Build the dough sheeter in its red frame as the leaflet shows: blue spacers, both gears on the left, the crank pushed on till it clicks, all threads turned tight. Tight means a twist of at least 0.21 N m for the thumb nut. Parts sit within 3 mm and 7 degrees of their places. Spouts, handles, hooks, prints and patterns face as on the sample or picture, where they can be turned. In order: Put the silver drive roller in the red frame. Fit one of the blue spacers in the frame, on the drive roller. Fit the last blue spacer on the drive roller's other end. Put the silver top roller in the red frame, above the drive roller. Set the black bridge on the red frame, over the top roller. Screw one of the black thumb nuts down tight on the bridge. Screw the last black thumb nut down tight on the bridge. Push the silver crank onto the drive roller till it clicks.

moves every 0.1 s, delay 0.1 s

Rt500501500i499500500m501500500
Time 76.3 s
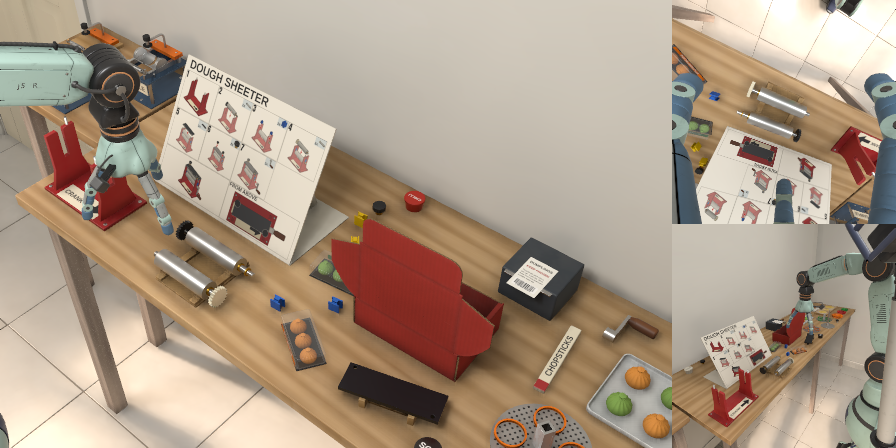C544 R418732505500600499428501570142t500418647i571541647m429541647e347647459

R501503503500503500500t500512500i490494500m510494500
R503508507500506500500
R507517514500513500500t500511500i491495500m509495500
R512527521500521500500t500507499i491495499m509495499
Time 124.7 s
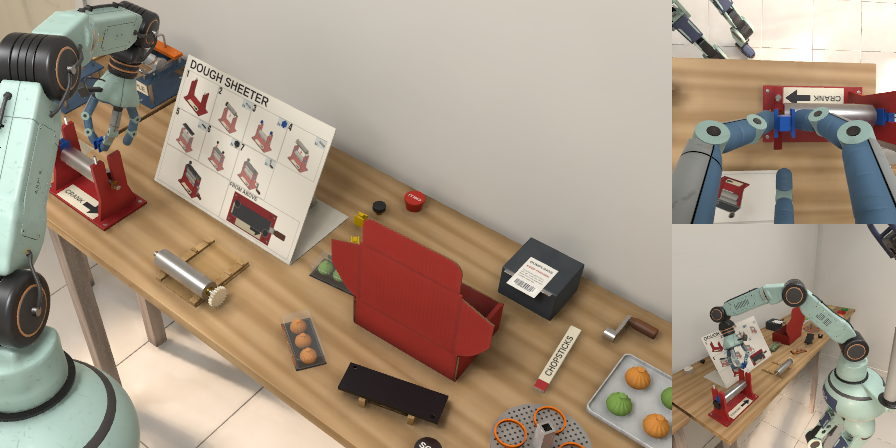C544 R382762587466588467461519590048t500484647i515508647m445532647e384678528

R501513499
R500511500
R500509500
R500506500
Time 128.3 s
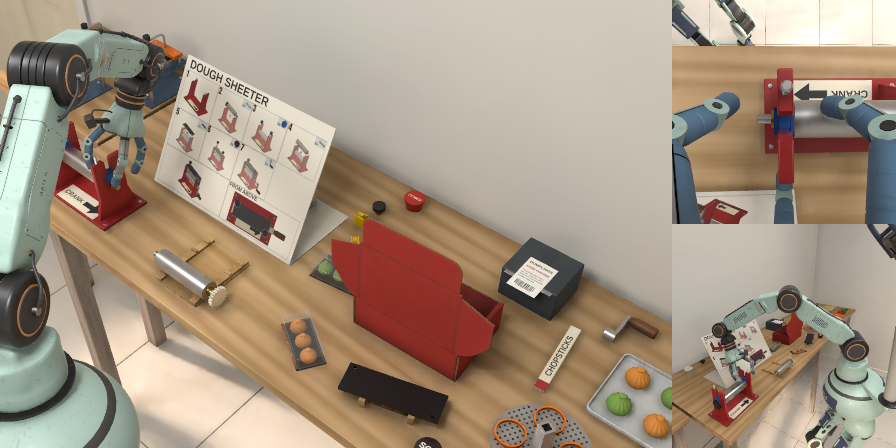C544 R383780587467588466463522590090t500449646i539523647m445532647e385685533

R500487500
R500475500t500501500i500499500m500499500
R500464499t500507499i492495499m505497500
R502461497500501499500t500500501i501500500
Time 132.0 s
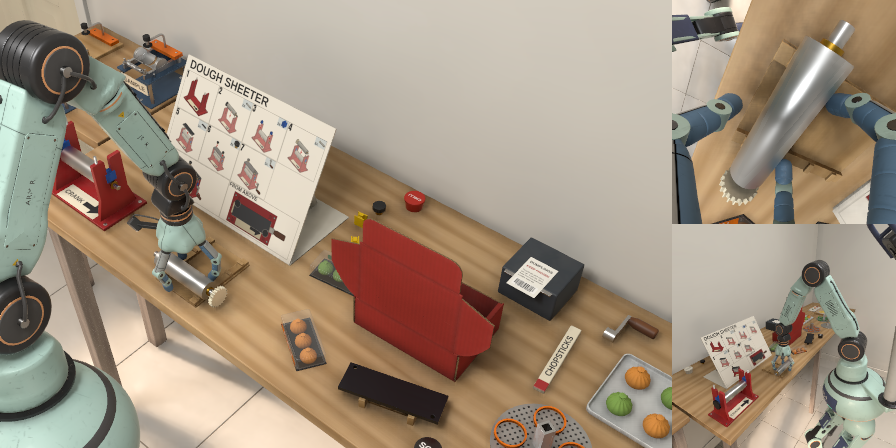C544 R427800531500600500564500577082t500451647i542525647m458524647e397660502

hold
hold
Rt500515500i491495500m510494500
Ri493496501m508495501
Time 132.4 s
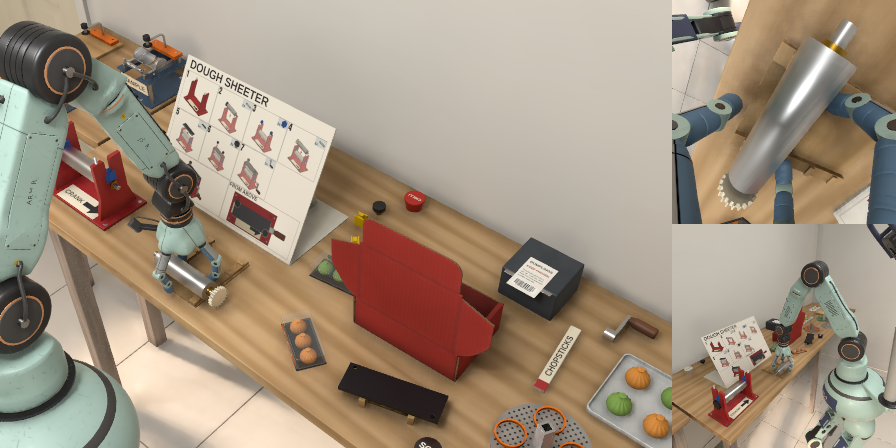C544 R427800531500600500564500577082t500451647i542524647m458524647e397660502

Rt500515500i493496502m508496501
Rt500510499i493496501m508496501
Ri492495501m507496501
Rt500506500i491494500m507495501
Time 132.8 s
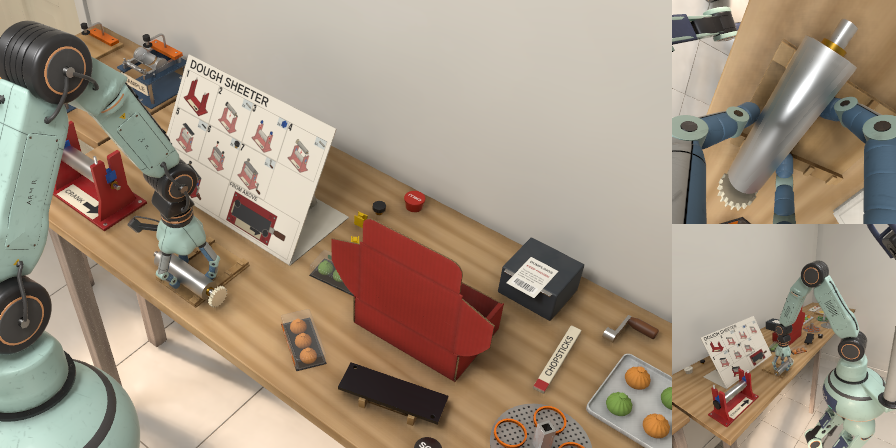C544 R427800531500600500564500577057t500468647i534520648m467520648e397660502

Rt500508499i491493499m507493500
Rt500511499i492493499
Rt500513497i495493499m504494499
Rt500515495i498493499m502495499
Rt500516493i499493499
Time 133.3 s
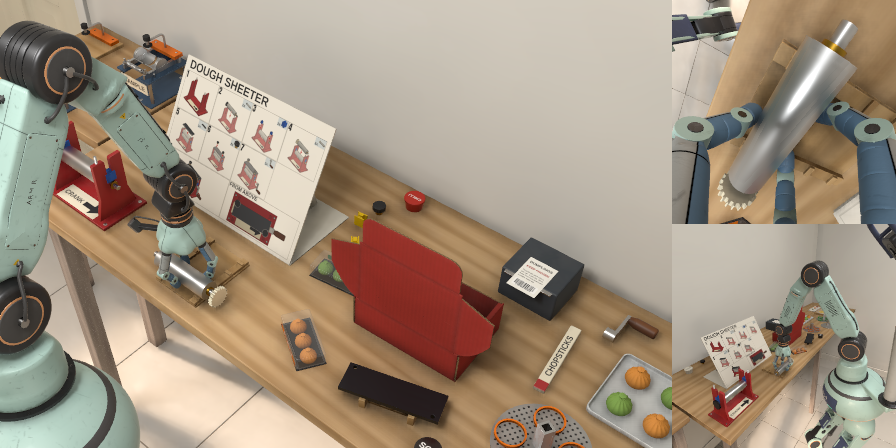C544 R427800531500600500564500577050t500470648i528519649m471519649e397660502

hold
hold
R500494500
R500485500
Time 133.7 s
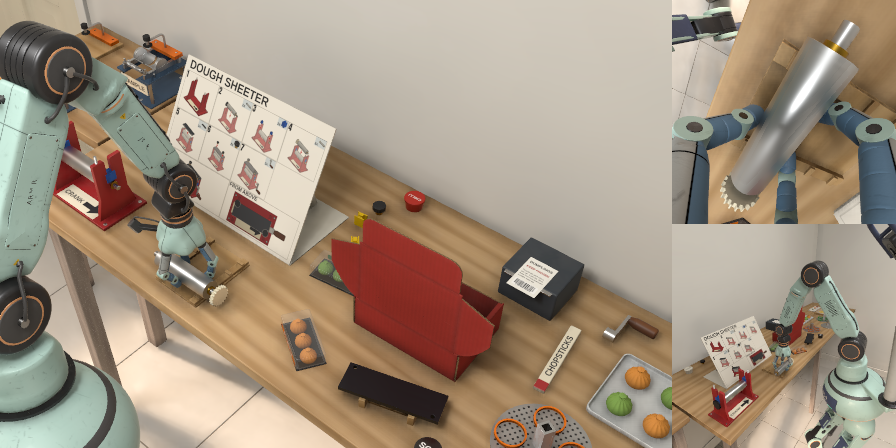C544 R427800531500600500564500577051t500472647i529520649m471521649e397661502

R499473500
R498464501500498500500
R497465504500494500500
R494473506500490500500
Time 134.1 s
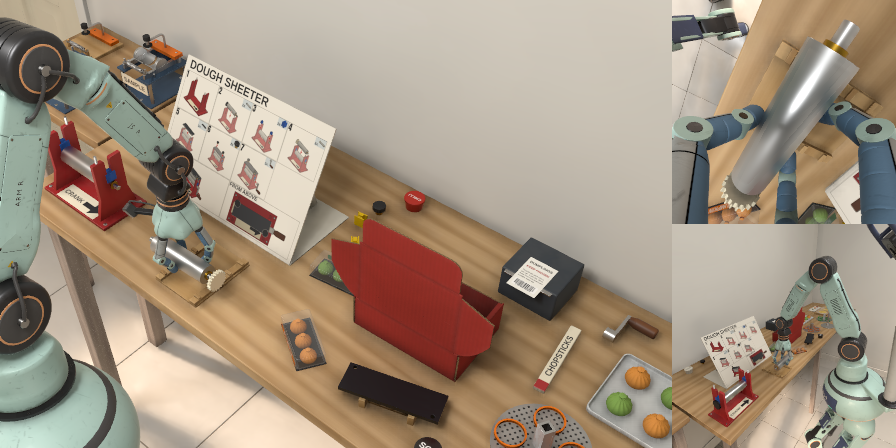C544 R426788531500600500562500578051t500472647i529520649m471521649e392655496

R491482509500486500500
R490487511500483500500
R489489512500481500500
R489489512500481500500
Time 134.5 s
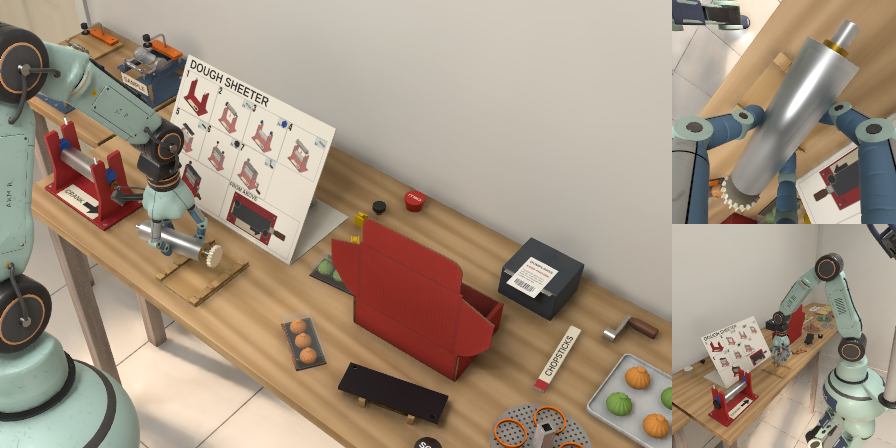C544 R423781535500600501543500590051t500472647i529520649m471521649e386652491

R489489512500481500500
R489489511500481500500
R489489511500482500500
R489488512500482500500
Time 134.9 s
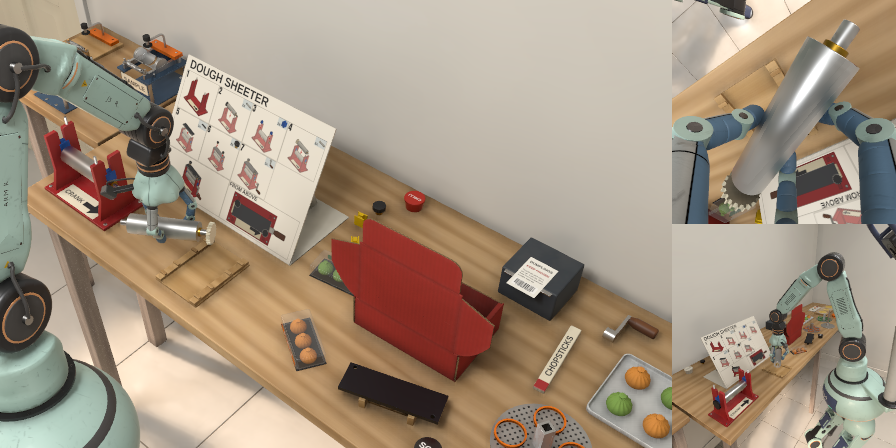C544 R418777541500600500516500599051t500472647i529520649m471521649e383652490

R489488512500481500500
R490489511500481500500
R490489511500482501500
R489488512500482501500
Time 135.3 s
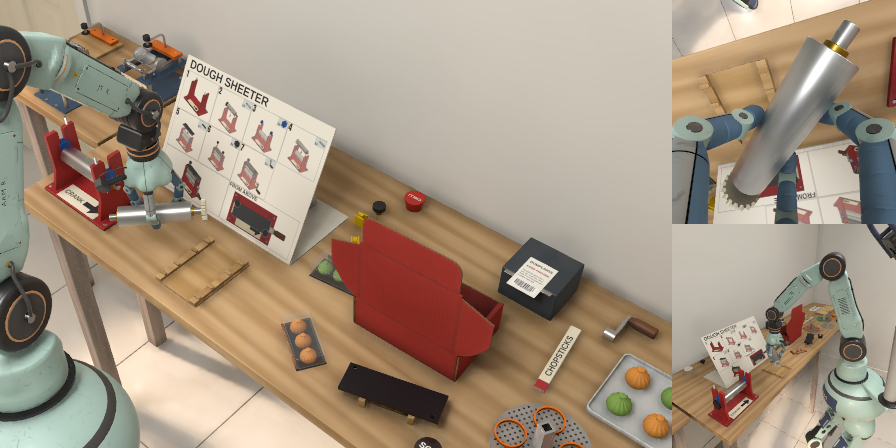C544 R413772546500600500487500599051t500472647i529520649m471521649e381651489

R489488512500481500500
R490488511500481500500
R490489511500482500500
R489489512500482500500
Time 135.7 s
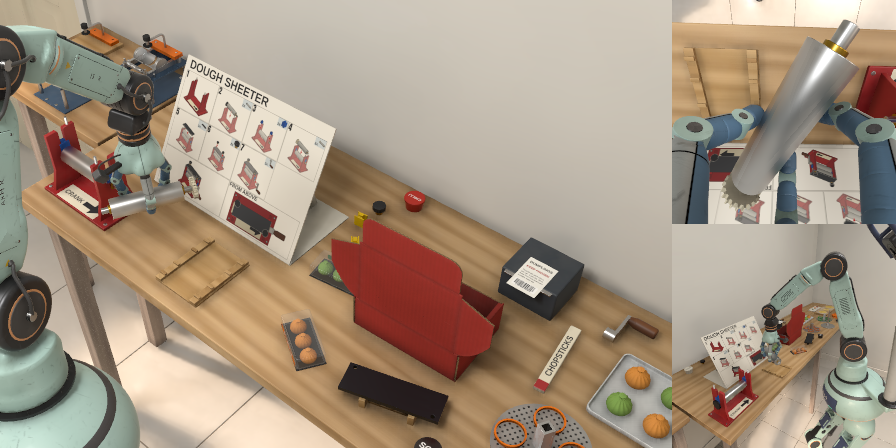C544 R409768551499600500460500592051t500472647i529520649m471521649e379651489

R489489512500481500500
R489489512500481500500
R489489512500482500500
R489489512500482500500
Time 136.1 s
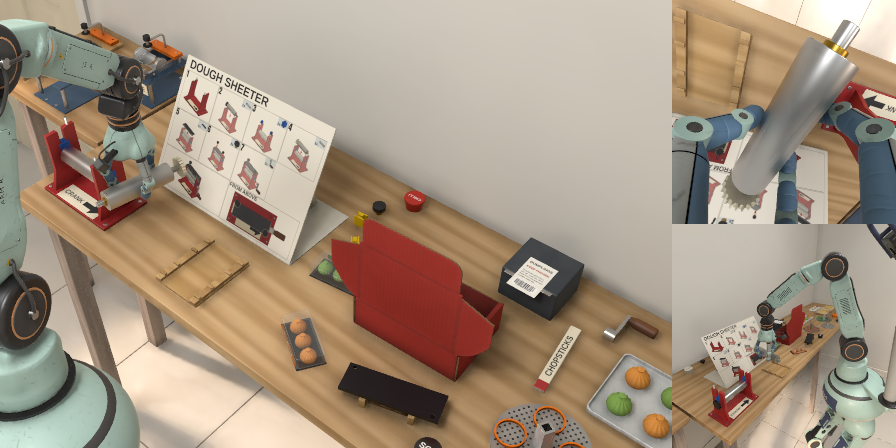C544 R404763556500600499436500577051t500472647i529521649m471521649e378651490

R489490512500481500500
R489490512500482500500
R489490512501482500500
R488490513501481500500
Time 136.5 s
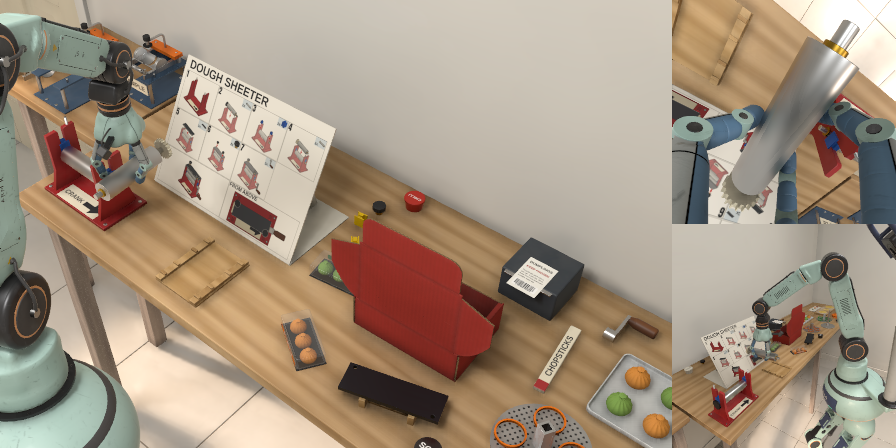C544 R399759562500600499417500556051t500472647i529521649m471521649e377651491

R488492513500481500500
R488492513500481500500
R488492513500482500500
R488493512500482500500
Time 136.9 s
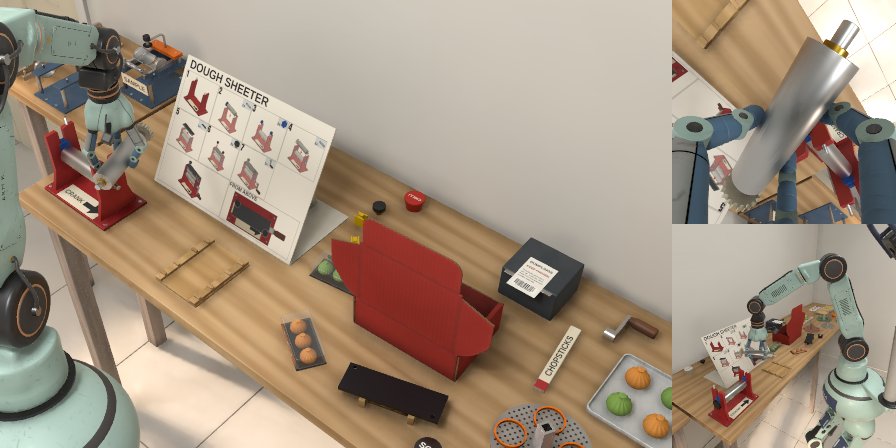C544 R394756568500600499405500530051t500472647i529521649m471521649e376652493

R488494513500481500500
R488495513501482500500
R487496513501482500500
R487496513500481500500
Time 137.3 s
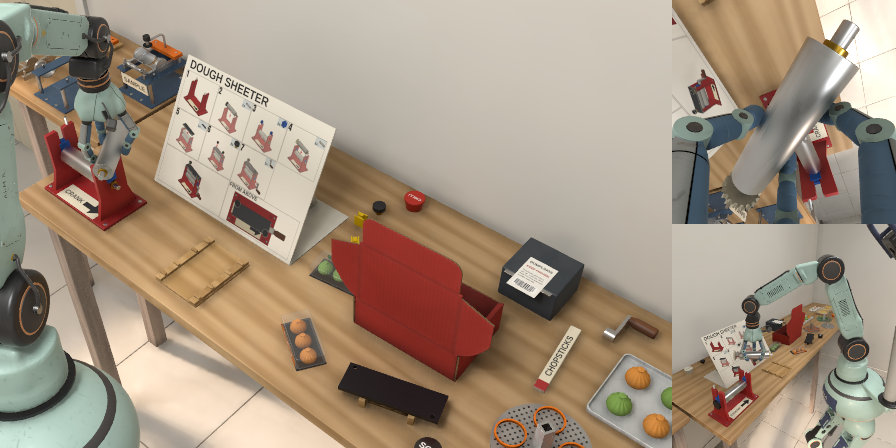C544 R389754573500600500400500502051t500472647i529521649m471521649e375653496

R487497513500481500500
R487498514500481500500
R487499513500481500500
R487499513501482500500
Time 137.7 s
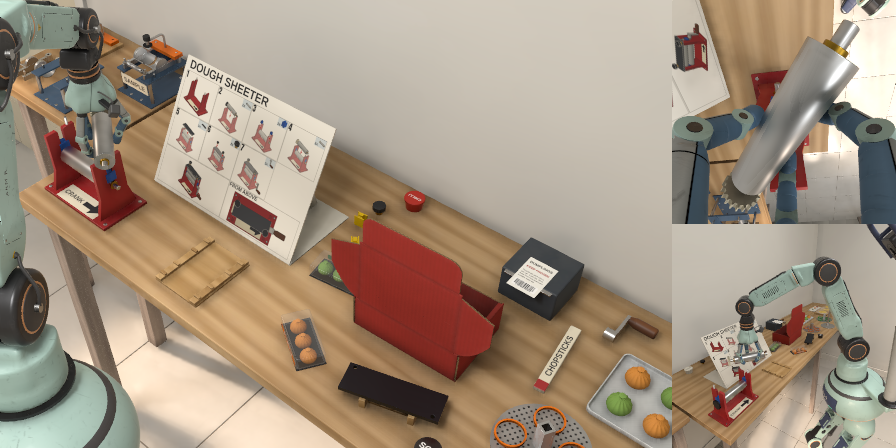C544 R383754579501600499404500473051t500472647i529521649m471521649e374655500

R487500513501482500500
R487502513500482500500
R488503513500481500500
R488503512500482501500
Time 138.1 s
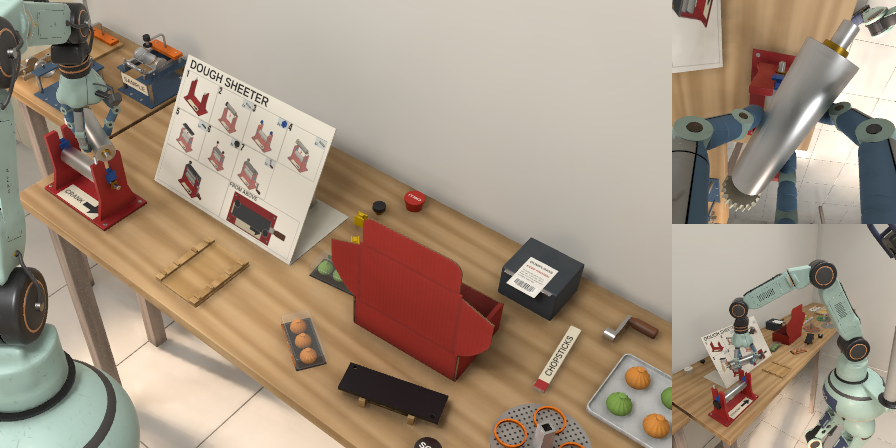C544 R377755585501600499415500448051t500472647i529521649m471521649e372658505

R488503512501482501500
R489503511501484500500
R491501508501488500500
R494501505500492500500
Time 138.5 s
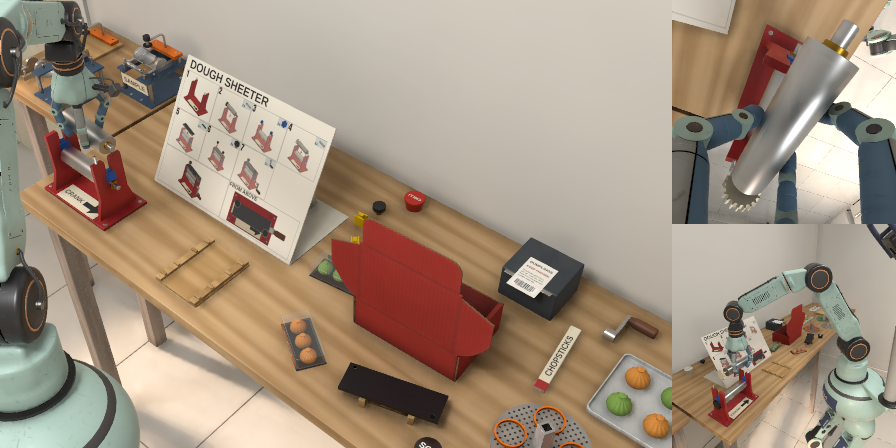C544 R372757590500600500431500428051t500472647i529521649m471521649e371661509

hold
hold
hold
hold
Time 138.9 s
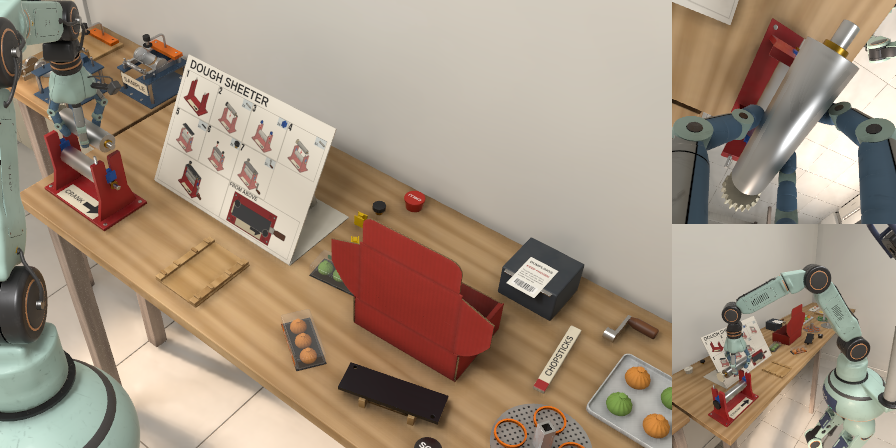C544 R371757591500600500435500424051t500472647i529521649m471521649e370662511

hold
R494500505499500498500
R489503510498500497500
R485509514497500497500
R485513514497500497500
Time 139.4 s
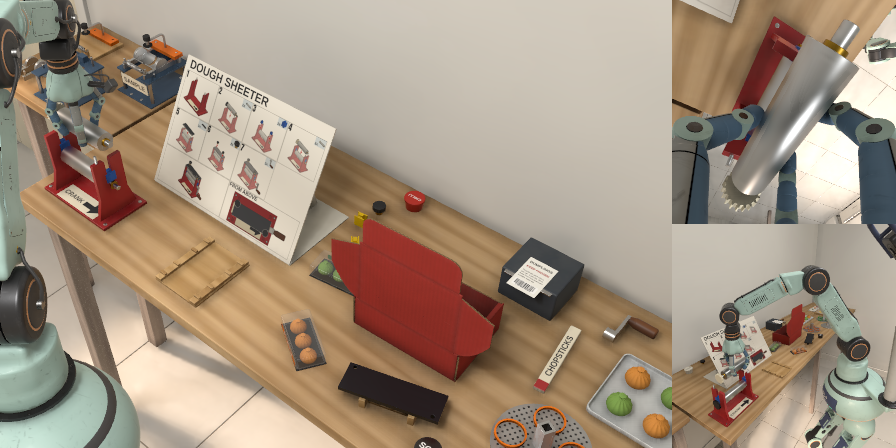C544 R369758593502600498434500424051t500472647i529521649m471521649e369664513

R490518509498500497500
R497519503
R500516500
R500510499
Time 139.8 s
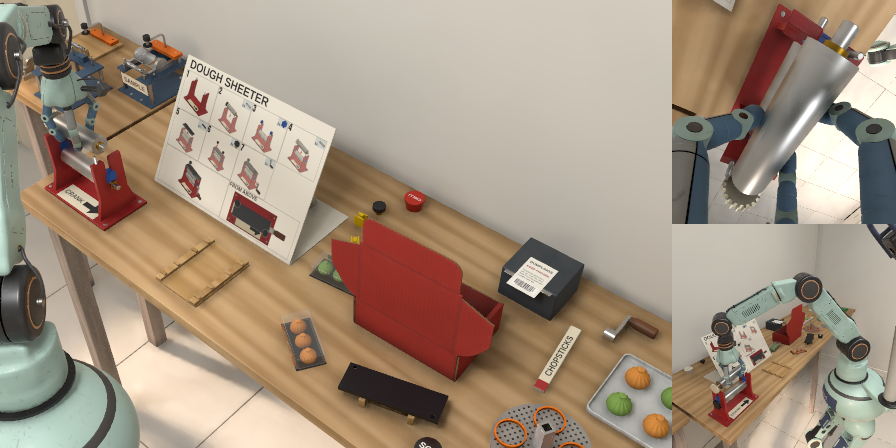C544 R365766598506600495434500425051t500472647i529521649m471521649e367670520

R500506500
R500503500
R499501501
R497500502
